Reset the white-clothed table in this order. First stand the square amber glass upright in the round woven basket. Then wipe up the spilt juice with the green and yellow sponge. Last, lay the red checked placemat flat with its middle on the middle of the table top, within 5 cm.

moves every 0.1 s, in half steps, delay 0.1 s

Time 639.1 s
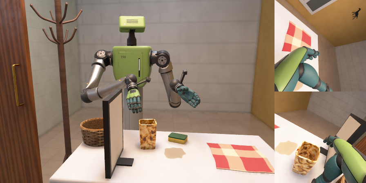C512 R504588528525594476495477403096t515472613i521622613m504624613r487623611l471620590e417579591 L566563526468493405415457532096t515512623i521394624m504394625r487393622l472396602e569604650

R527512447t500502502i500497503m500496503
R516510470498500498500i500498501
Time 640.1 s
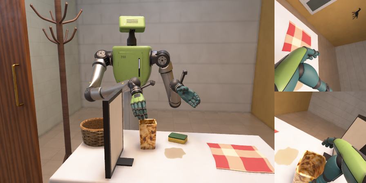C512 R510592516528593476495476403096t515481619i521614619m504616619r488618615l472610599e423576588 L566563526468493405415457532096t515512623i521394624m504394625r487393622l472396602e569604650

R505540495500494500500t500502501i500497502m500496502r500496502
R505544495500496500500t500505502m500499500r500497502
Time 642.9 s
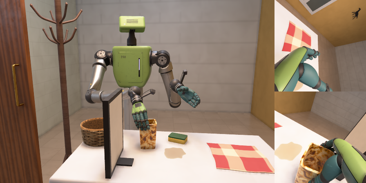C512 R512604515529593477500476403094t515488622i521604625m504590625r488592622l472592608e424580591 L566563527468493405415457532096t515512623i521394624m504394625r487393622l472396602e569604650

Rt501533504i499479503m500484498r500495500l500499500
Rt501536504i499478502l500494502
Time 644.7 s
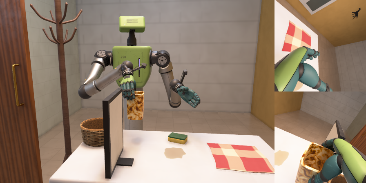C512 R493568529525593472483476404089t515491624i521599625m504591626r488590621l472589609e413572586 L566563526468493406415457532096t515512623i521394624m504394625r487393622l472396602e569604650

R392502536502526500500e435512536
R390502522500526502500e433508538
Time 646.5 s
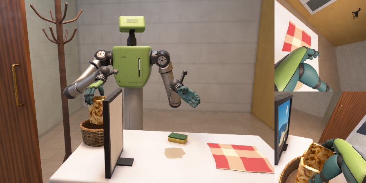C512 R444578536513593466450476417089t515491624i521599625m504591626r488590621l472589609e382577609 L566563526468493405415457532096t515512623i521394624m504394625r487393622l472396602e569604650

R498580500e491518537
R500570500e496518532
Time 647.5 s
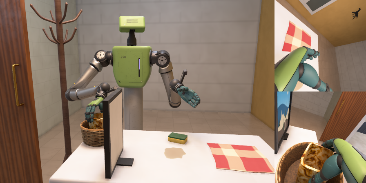C512 R444602536513593465449476417090t514491624i521599625m503592626r487591622l472589609e381583620 L566563527468493405415457532096t515512623i521394624m504394625r487393622l472396602e569604650

hold
Rt500514503i500492502m501490499r500498500
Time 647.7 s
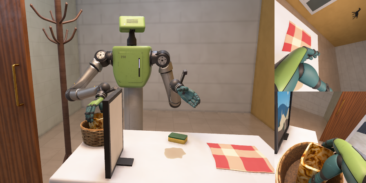C512 R444602536513593465449476417090t514491624i521599625m503592626r487591622l472589609e381583620 L566563527468493405415457532096t515512623i521394624m504394625r487393622l472396602e569604650

Rt500499500i500499500m500499500r500499500
R500500498i500501500m500501500r500501500l500501500
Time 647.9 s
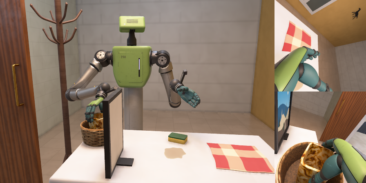C512 R444602536513593465449476417090t514491624i521600625m503592626r487591622l472589609e381583620 L566563527468493405415457532096t515512623i521394624m504394625r487393622l472396602e569604650

R500498498t500499499m500501500r500502500
Rt500500499i500501501m500502500r500502500l500503499
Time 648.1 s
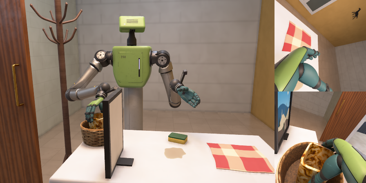C512 R444602536513593466450476417095t514487623i521601625m503593626r487592622l472589609e381583620 L566563527468493405415457532096t515512623i521394624m504394625r487393622l472396602e569604650

R500496500t500498499m500502500r500503500l500503499
R500490500t500491495i500510496m500513499r500512500l500511495
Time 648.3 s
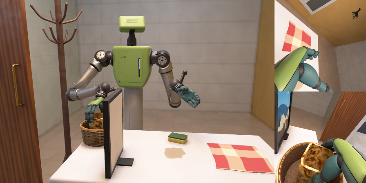C512 R444602536513593466450476417095t514488623i521602625m503594626r487593622l472590609e381583620 L566563526468493405415457532096t515512623i521394624m504394625r487393622l472396602e569604650

R500482500t502484490i500516492m501519494r500521495l499518491
R500462500t501487492i500512494m501518494r501519494l500516491
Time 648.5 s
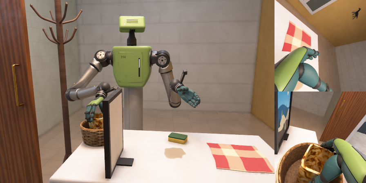C512 R444601536513593466450476417096t514485621i521604625m503598626r487597622l472593608e381583620 L566563526468493405415457532096t515512623i521394624m504394625r487393622l472396602e569604650

R500438500t498495497i500507496
R501418494t499503502i500502498m500504498e503474458
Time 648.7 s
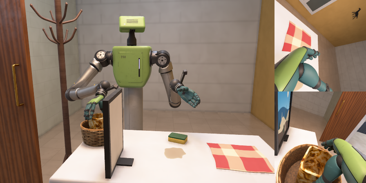C512 R444597536513593465450476417096t516473615i521613621m504611622r487612619l472605602e381582618 L566563526468493405415457532096t515512623i521394624m504394625r487393622l472396602e569604650

R498408486t501505503i500502497l500504497e505466448
R496404471500502500500t500505502i500503497e514464441
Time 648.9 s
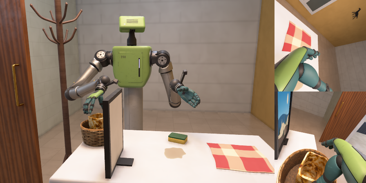C512 R444588535513593466450476417096t514474615i521612622m504615621r488615617l473606601e381580614 L566563527468493405415457532096t515512623i521394624m504394625r487393622l472396602e569604650

R495410459t500502501e520464440
R494424453500504500500t501501501l499504497e519464444
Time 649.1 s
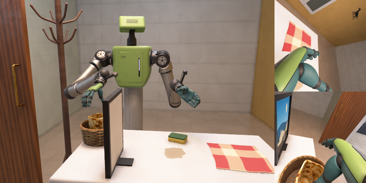C512 R443578532513593465449476417096t515477617i521613620m504615620r488616616l473607600e382576608 L566563527468493405415457532096t515512623i521394624m504394625r487393622l472396602e569604650

R495440457
R496458469t500501500
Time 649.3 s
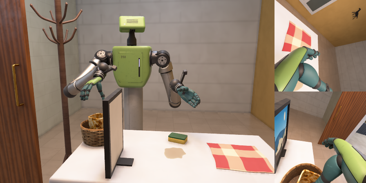C512 R443570527513593465448477418096t515478618i521615619m504615620r488616616l473608600e385572602 L566563526468493405415457532096t515512623i521394624m504394625r487393622l472396602e569604650

R496474481l499504497
R497490492
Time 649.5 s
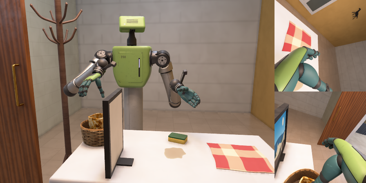C512 R442565523512593465448476418096t516479618i521615619m504615620r488616616l473608599e386569598 L566563526468493405415457532096t515512623i521394624m504394625r487393622l472396602e569604650

hold
Rl499503497
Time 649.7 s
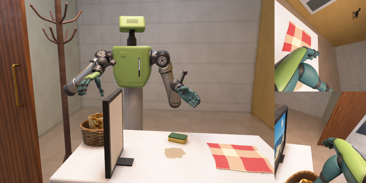C512 R442563522512593465448476418096t515479618i521615619m504615620r488616616l473610599e386569597 L566563526468493405415457532096t515512623i521394624m504394625r487393622l472396602e569604650

hold
hold
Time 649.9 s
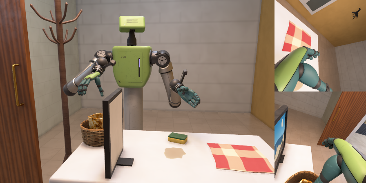C512 R442563522512593465448476418096t515479618i521615619m504615620r488616616l472610598e386569597 L566563526468493405415457532096t515512623i521394624m504394625r487393622l472396602e569604650

R500500500 L500502500500500498500
L498504498502502496500
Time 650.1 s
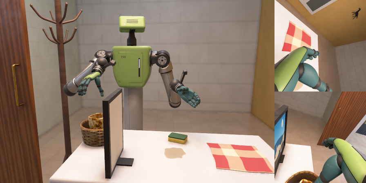C512 R442563522512593465448476418096t515479618i521615619m504615620r488616616l472610598e386569597 L566563526468493405415457532096t515512623i521394624m504394625r487393622l472396602e569604650

L496508498505504491500e501500496
L495512495508504485500e495502495
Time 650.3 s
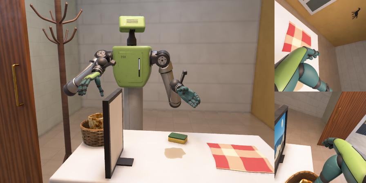C512 R442563522512593465448476418096t515479618i521615619m504615620r488616616l472610598e386569597 L566564526467495406415458532096t515512623i521394624m504394625r487393622l472396602e569604650

L493516495512506481500e495502493
L491520495515508478500e499502492
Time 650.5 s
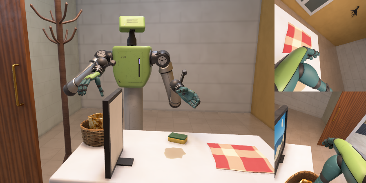C512 R442563522512593465448476418096t515479618i521615619m504615620r488616616l472610598e386569597 L565565526466499406413462532096t515512623i521394624m504394625r487393622l472396602e569604650

L491526493518510472500e499502494
L487530492519514466500e499502492
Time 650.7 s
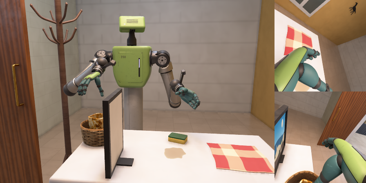C512 R442563522512593465448476418096t515479618i521615619m504615620r488616616l472610598e386569597 L564567525463507407411467533096t515512623i521394624m504394625r487393622l472396602e568604649

L485532494521516462500e499502492
L485536494523518461500e499502490
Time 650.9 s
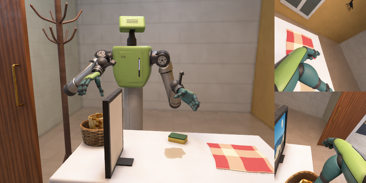C512 R442563522512593465448476418096t515479618i521615619m504615620r488616616l472610598e386569597 L563571525460518410409476535096t515512623i521394624m504394625r487393622l472396602e568604648

L485540494526522457500e500502488
L484542496526524455500e498502488
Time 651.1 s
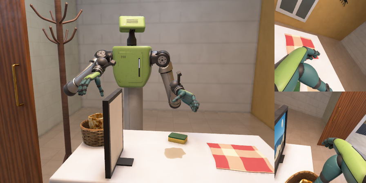C512 R442563522512593465448476418096t515479618i521615619m504615620r488616616l472610598e386569597 L561575524458531415409486539096t515512623i521394624m504394625r487393622l472396602e568605647

L482542500526528453500e498502488
L482544502527532449500e498502488
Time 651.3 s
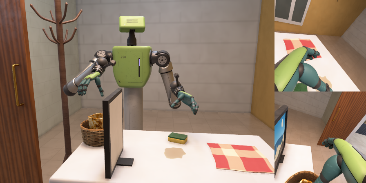C512 R442563522512593465448476418096t515479618i521615619m504615620r488616616l472610598e386569597 L559580524458546422412498547096t515512623i521394624m504394625r487393622l472396602e568605646

L484546502527534449500e500502486
L485546504527538449500e498500486
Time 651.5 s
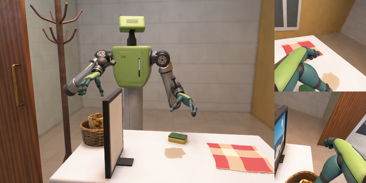C512 R442563522512593465448476418096t515479618i521615619m504615620r488616616l472610598e386569597 L557586524459561432418509557096t515512623i521394624m504394625r487393622l472396602e568605644

L485544506527540449500e498500486
L487540508525542451500e498500486
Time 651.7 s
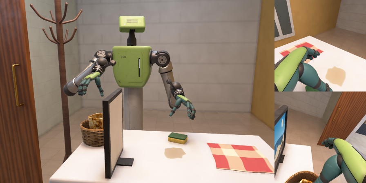C512 R442563522512593465448476418096t515479618i521615619m504615620r488616616l472610598e386569597 L556591525464575444430517569096t515512623i521394624m504394625r487393622l472396602e567605643

L489540511523544450500e498500486
L491538511522544452500e498500488
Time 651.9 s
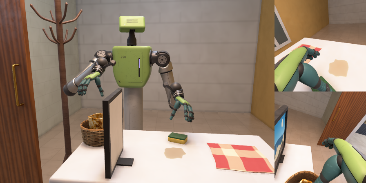C512 R442563522512593465448476418096t515479618i521615619m504615620r488616616l472610598e386569597 L554596527471585457445522580096t515512623i521394624m504394625r487393622l472396602e567605641

L491534511520544456500e498500486
L493532511518546458500e498500488
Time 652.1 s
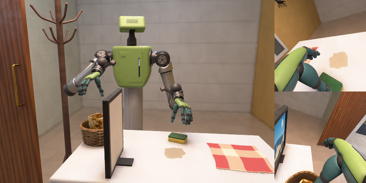C512 R442563522512593465448476418096t515479618i521615619m504615620r488616616l472610598e386569597 L554601528481593468463524590096t515512623i521394624m504394625r487393622l472396602e567605640

L493528511517546460500e498500488
L495524509515544464500e498500488
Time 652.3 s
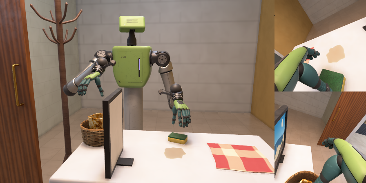C512 R442563522512593465448476418096t515479618i521615619m504615620r488616616l472610598e386569597 L553605530492597477483522596096t515512623i521394624m504394625r487393622l472396602e567605638

L495522509512542467500e500500488
L497520510512540469500e499500490
